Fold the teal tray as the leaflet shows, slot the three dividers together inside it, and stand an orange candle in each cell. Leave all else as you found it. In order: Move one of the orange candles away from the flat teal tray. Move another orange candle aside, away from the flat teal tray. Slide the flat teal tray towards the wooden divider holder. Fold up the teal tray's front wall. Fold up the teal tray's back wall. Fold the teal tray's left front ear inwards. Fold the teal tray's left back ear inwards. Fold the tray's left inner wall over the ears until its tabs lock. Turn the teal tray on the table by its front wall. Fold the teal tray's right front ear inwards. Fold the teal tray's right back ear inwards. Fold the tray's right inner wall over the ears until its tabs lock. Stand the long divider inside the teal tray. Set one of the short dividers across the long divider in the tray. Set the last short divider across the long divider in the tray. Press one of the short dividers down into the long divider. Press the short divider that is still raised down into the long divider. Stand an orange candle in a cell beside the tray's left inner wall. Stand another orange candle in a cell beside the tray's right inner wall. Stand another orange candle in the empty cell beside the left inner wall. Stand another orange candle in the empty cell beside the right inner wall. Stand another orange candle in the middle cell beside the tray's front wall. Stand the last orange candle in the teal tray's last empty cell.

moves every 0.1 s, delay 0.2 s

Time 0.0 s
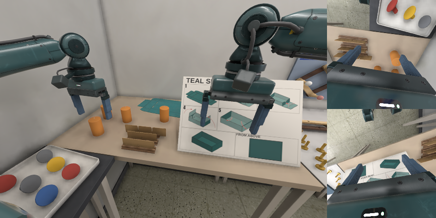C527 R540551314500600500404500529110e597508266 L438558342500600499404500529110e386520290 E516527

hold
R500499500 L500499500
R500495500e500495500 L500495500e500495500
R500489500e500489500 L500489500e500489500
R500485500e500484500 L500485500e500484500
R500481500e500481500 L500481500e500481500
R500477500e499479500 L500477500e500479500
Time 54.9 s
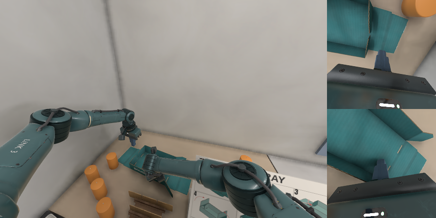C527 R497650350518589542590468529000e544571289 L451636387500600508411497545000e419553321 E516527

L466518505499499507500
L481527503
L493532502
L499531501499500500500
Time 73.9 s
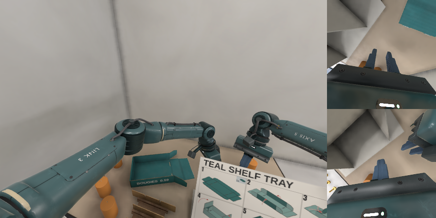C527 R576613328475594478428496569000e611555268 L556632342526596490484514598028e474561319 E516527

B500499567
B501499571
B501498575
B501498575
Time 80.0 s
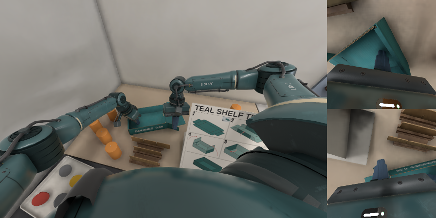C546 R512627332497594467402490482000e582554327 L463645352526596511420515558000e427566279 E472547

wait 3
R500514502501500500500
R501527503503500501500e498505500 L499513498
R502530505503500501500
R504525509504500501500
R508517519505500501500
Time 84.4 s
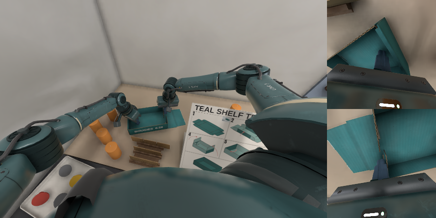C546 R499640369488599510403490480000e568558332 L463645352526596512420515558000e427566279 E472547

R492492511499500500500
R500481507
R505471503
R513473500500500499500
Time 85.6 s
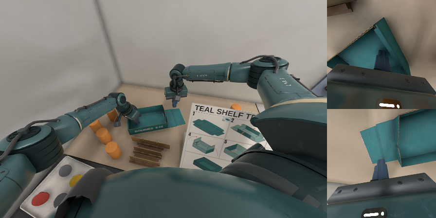C546 R517627370500600505402501480000e579551330 L463645352526596512420515558000e427566279 E472547

R518527498499500498500
R507531500
R501532501499500501500
R498524501e494506502
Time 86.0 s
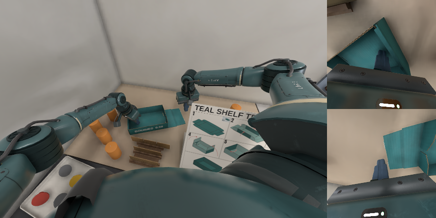C546 R532634367506600502402506480000e586552326 L463645352526596512420514558000e427566279 E472547

R498516501500500501500
R499508502
hold
hold
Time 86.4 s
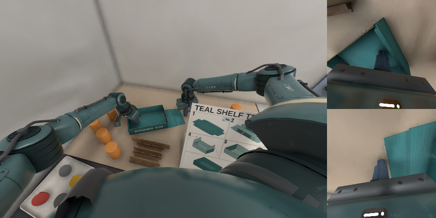C546 R532644367505600501402505480000e583556327 L463645352526596512420515558000e427566279 E472547

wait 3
R496502502500505500500
R493502503500508501500 L500513497
R491502503500506501500
R491502501
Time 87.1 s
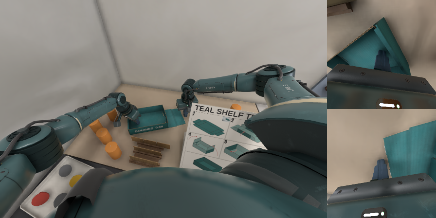C546 R532645367505600501402505483000e583556327 L463645352526596512420514558000e427566279 E472547

R492502500
R495502500498500500500
R495500500491499501500
R495497500485498502500
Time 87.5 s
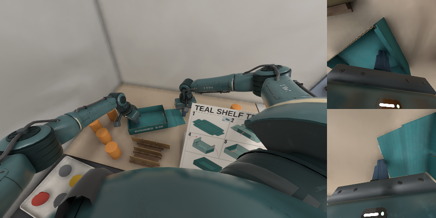C546 R529645368504600501401505488000e582556327 L463645352526596512420514558000e426566279 E472547

R494495500486492505500
R494494500492487508500
R494492500501489510500
R495490500509495511500
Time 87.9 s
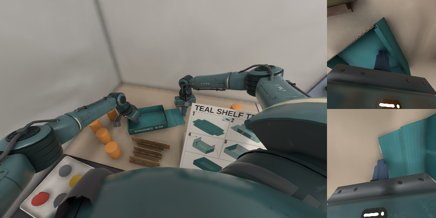C546 R529643367503599485402500483000e578557329 L463645352526596512420514558000e426566279 E472547

R493488500512500510500
R491486499510503509500
R487482499504505511500
R483478498499506513500
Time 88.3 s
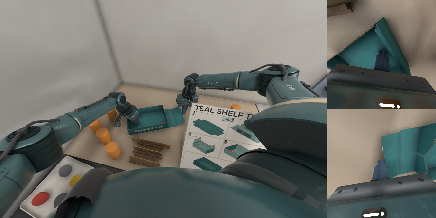C546 R528639367490599495404489473000e586555325 L463645352526596512420514558000e426566279 E472547

R478477497500504511500
R474477496504502506500
R470481496506501501500
R467485495506501498500
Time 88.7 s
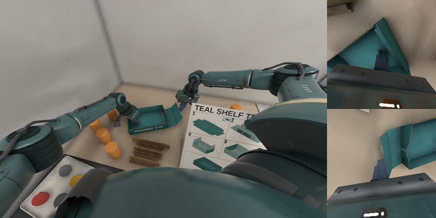C546 R521630366474597500405475480000e592553322 L463645352526596512420514558000e426566279 E472547

R466491495504500496500e479496514
R465497494502500494500
R465504494501501492500
R467511495501501491500
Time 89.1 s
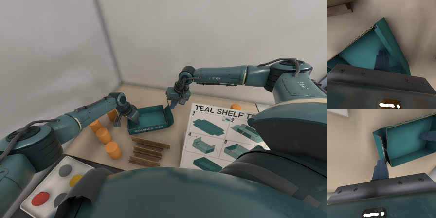C546 R508622363476597509405478479000e586551326 L463645352526596512420514558000e426566279 E472547

R474520496502500491500
R481526497502500491500
R488529499501501493500
R493527500
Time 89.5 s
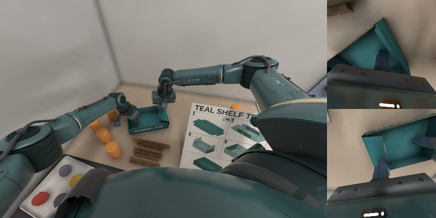C546 R494626360489599512403491479000e570553333 L463645352526596512420514558000e427566279 E472547

R499524501500500496500
R504521502501500492500
R507516502502501488500
R509512503503501487500
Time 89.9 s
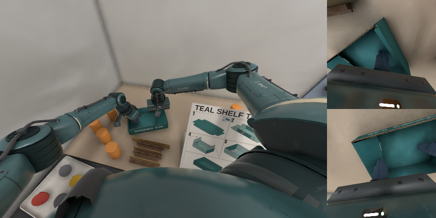C546 R491637360497599513402500480000e561558334 L463645352526596512420514558000e426566279 E472547

R510508504503501487500 L499513497
R512506504502501489500 L498513497
R513504504501500493500 L497513496
R515504504 L495513496
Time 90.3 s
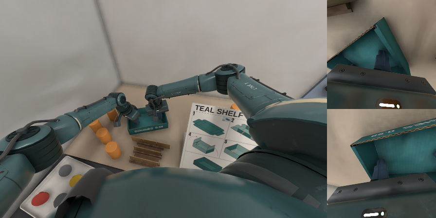C546 R494641360516597517403519482000e553559335 L463645352526596512420514558000e426566279 E472547

R516504505 L493513496
R513504504 L492513496
R510504504
hold
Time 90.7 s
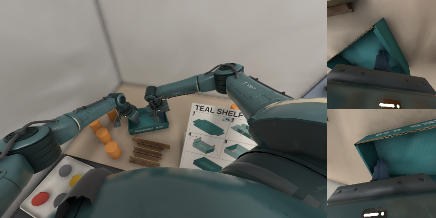C546 R497641361520596518405524481000e554559335 L463645352527595513420515558000e426566279 E472547

hold
R503503502499501500500 L494513497
R500502502499501502500 L495513497
R500497502499500504500 L496513497
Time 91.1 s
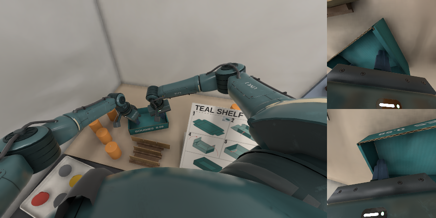C546 R498641361520596518405523481000e555559335 L463645352528595513420515558000e425567278 E472547

R500492502499500506500
R501487502498500509500
R501487502497499511500
R503491503497499510500
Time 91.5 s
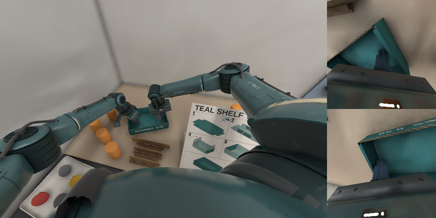C546 R498640361514598517403517481000e558558334 L463645352527596512420515558000e426566278 E472547

R504497503498500508500
R504502503499500505500
R504506503
R504511503
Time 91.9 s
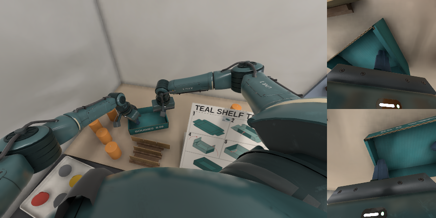C546 R498637361498599513402501480000e567557333 L463645352527596512420515558000e426566279 E472547

R504514503
R505515503
R505517503
R505517503
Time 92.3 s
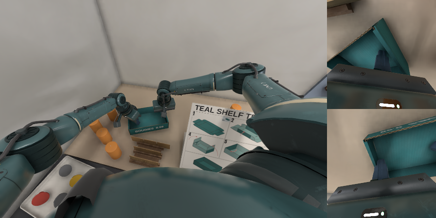C546 R498638361496599513402499479000e567558333 L463645352527596512420515558000e426567279 E472547

hold
hold
L500503503499500500500
hold
hold
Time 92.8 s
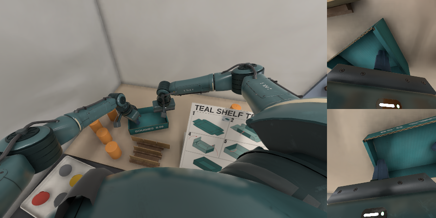C546 R498639362497599513402500480000e567558334 L463645353527596513420514558000e426567279 E472547

hold
L499503501
L500502502
hold
R505514501
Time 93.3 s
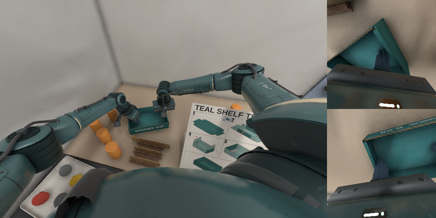C546 R498639361497599513402500479000e567558333 L464645353527596513420515558000e427567279 E472547

hold
hold
R497490500 L500502499500500500528
R494481500 L500501499
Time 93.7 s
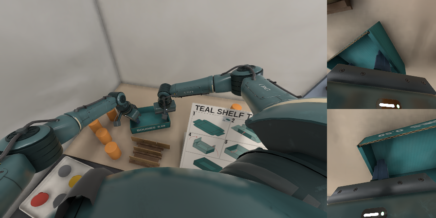C547 R499643361498599512402500480000e567559332 L464644352527596512420515558000e427566278 E472547

R491477498 L498495497499500501500
R489479497 L497486496
R490478498 L500471498501500500500
R494479499 L502462499501500499500
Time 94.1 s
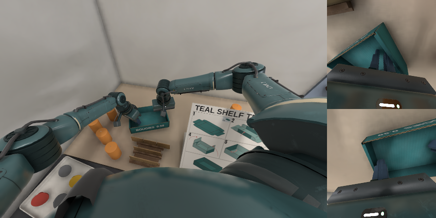C547 R497636360497599513402500480000e567557333 L463644352526596512420515558018e425566278 E472547

R498487500 L502468500501499499500
L502481499499497499500
L501489495496490498500
L501494490493482496500e491493499
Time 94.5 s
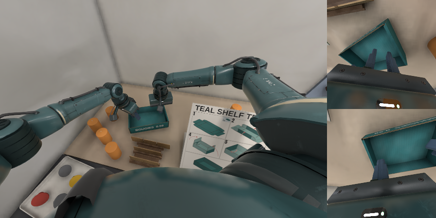C547 R494628360497599513402500480000e566553333 L464630351526596513420514558028e418559278 E472547

L502497485489475495500e490494497
L503497483486469494500e490496496
L503498482485467494500
L502498482485466495500
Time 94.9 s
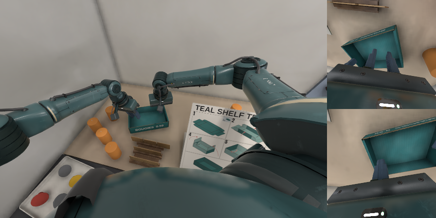C547 R494628360497599513402500480000e566553333 L464627347528595510409523534028e414555277 E472547

L501499482485466496500
L501499482484466496500e491496497
L501500482484467497500
L501501482484466498500
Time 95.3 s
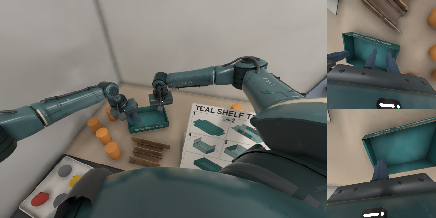C547 R494628360497599513402500480000e566553333 L465626339531595504407532479028e409555275 E472547

L502502481483466498500
L501502482483466498500
L502503482483468499500e494498497
L502503483484470499500e494497497
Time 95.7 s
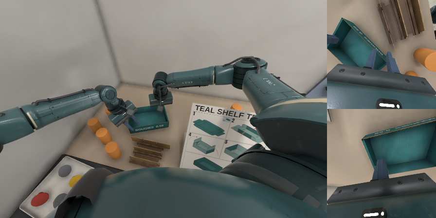C547 R494628360497599513402500480000e566553333 L465626331534594497432523430028e405554273 E472547

L502504487488477500500
L501505491492485500500
L500504495495492500500
hold
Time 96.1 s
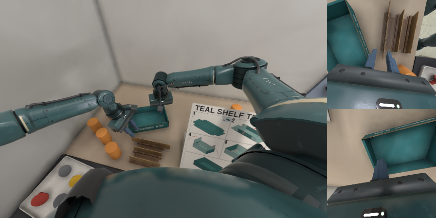C547 R494628360497599513402500480000e566553333 L466627324537592492469504405028e402553271 E472547

hold
hold
hold
hold
R500500498
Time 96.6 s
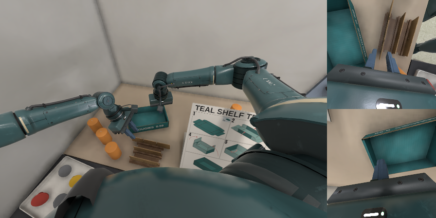C547 R494628360497599513402500480000e566553333 L466628323538592490476500403028e402553271 E472547

hold
hold
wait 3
L502513499500501500500
L503525498
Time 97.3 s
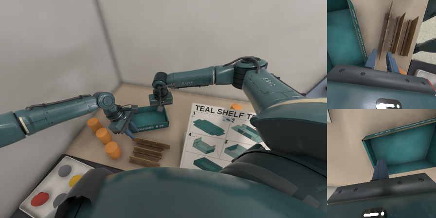C547 R494628359497599513402500480000e566553333 L466628323538592490476500403028e402553271 E472547

R500500500 L501525498
L500518499
L500510500
hold
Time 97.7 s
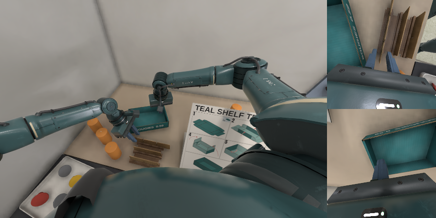C547 R494628359497599512402500480000e566553333 L467636322538592490475500403028e404558271 E472547

hold
hold
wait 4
R500500500500500500528 L499500500500500500472
hold
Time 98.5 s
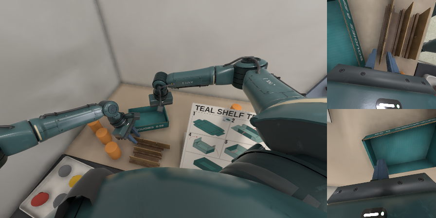C547 R494628359497599513402500480000e566553333 L467638322538592490475500403028e405560271 E472547

hold
hold
hold
hold
